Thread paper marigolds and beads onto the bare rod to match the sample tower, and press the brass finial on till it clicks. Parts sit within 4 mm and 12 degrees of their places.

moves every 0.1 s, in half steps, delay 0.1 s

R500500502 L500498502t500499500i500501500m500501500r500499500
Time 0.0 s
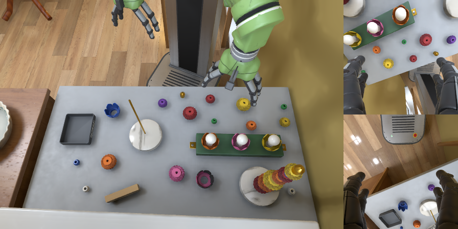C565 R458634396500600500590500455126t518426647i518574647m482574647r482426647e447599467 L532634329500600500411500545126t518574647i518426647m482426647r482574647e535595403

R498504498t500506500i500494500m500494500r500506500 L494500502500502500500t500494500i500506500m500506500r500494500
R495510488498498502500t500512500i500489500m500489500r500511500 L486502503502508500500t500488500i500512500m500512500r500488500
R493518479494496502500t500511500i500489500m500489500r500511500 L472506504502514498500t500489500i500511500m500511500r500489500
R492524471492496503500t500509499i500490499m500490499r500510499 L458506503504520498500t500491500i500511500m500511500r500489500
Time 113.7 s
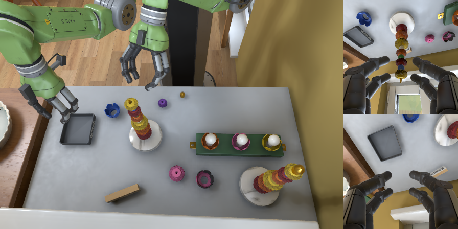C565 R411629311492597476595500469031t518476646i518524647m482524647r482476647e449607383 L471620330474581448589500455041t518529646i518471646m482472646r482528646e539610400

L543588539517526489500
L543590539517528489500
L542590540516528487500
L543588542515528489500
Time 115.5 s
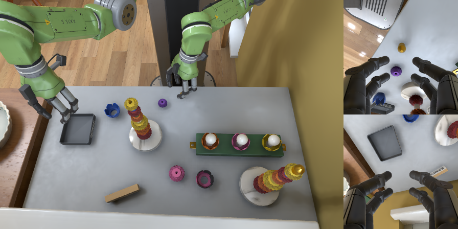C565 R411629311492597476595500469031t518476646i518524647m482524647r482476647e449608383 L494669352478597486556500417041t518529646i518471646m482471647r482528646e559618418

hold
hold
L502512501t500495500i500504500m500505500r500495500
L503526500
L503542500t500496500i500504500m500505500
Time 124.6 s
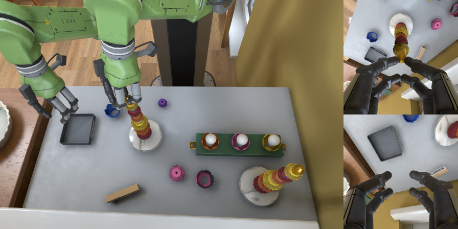C565 R411629311492597476595500469031t518476646i518524647m482524647r482476647e449608383 L460611310479597485556500417009t518513645i518488645m482493644r482508644e518585371

L503516503
L503518503
L502522501
hold
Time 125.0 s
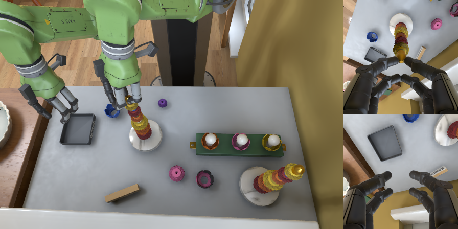C565 R411629311492597476595500469031t518476646i518524647m482524647r482476647e449608383 L460611310479597485556500417009t519513645i518488645m482494644r482508644e518585371

hold
hold
L503492503t500497500i500506499
L503466500t500499500i500502500m500501500r500499500
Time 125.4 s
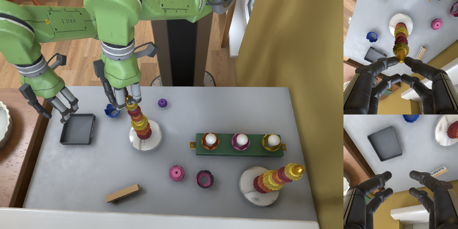C565 R411629311492597476595500469031t518476646i518524647m482524647r482476647e449608383 L459612310479597485556500417009t519513645i518488645m482494644r482508644e518585371

L501452483t500501500i500499500m500499500r500501500
L505454463t500506501i500493501m500492501r500507501
L506466437499500502500t500512501i500487501m500485502r500514502
L507474414t500511501i500488501m500484502r500515502
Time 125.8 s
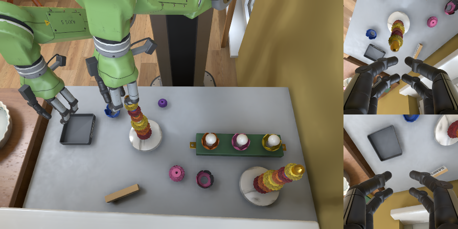C565 R411629310492597476595500469031t518476646i518524647m482524647r482476647e449608383 L460604304479597486556500417014t519516646i518486646m482489645r482512645e517579368

L508480403
L510482404m500494500
L508486425i500498500m500497500r500503500
L505488450
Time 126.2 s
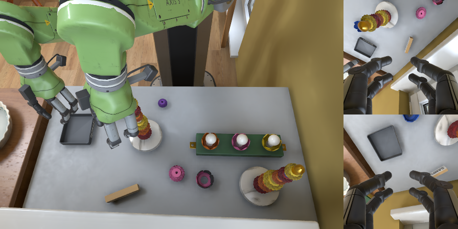C565 R411629310492597476595500469031t518476646i518524647m482524647r482476647e449608383 L461600285479597486556500417033t519525647i518476646m482476646r482524646e514570355

L504492477
hold
hold
hold
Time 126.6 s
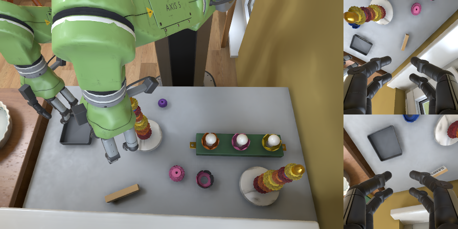C565 R411629311492597476595500469031t518476646i518524647m482524647r482476647e449608384 L462599280479597486556500417034t519525647i518475646m482475646r482525646e514566350

hold
hold
L503500503
L503500503
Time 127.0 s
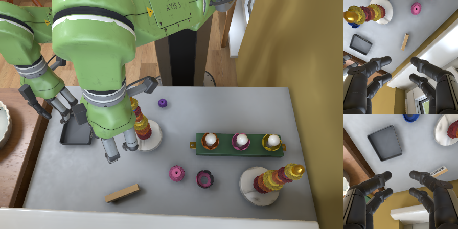C565 R411629310492597476595500469031t518476646i518524647m482524647r482476647e449608383 L461599280479597485556500417034t519525647i518475646m482475646r482525646e514566350

hold
hold
hold
hold
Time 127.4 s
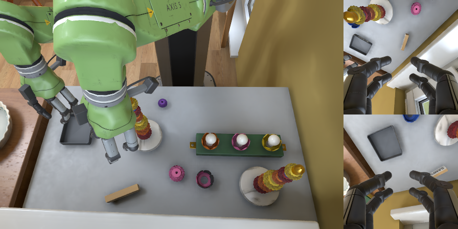C565 R411629311492597476595500469031t518476646i518524647m482524647r482476647e449608384 L462599280479597485556500417034t519525647i518475646m482475646r482525646e514567350

hold
hold
hold
hold
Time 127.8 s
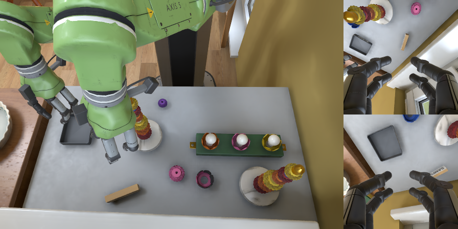C565 R411629310492597476595500469031t518476646i518524647m482524647r482476647e449608384 L461600280479597485556500417034t519525647i518475646m482475646r482525646e514567350

done
